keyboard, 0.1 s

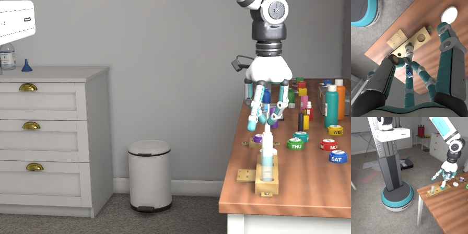R 210 297 1286, 0 100 0, 98 0 -21, 2, tips 0 -10 145, 88 -28 145, 6 8 146, -5 6 146, -98 -32 142. Base. Camera 433, -1 22 98, 100 2 0

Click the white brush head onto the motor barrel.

> f2 x2
